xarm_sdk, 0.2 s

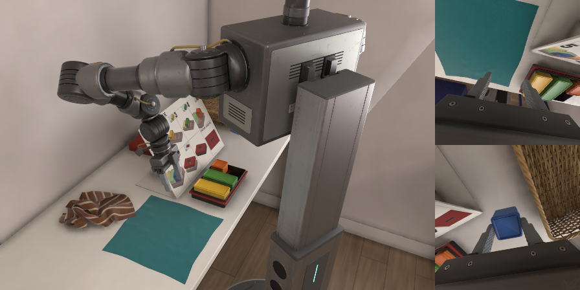R 545 -248 105, 0 0 -100, 24 -97 0, 55. L 295 237 134, -27 -14 -95, 49 -87 -1, 66. Base. Camera -645 752 977, 67 -50 -54, -58 -81 2
right.set_servo_cartesian([545.5, -247.7, 105.2, 180.0, -0.3, 13.6])
right.set_gripper_position(426)
left.set_servo_cartesian([295.2, 237.3, 134.0, -179.6, 17.7, 29.6])
left.set_gripper_position(514)
base.move(0.0, 0.0, 0.0)

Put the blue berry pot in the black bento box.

right.set_servo_cartesian([504.3, -213.5, 126.1, 180.2, 0.2, 16.3])
right.set_gripper_position(380)
left.set_servo_cartesian([294.8, 237.5, 134.1, -179.6, 17.7, 29.6])
base.move(0.1, 0.0, 0.0)
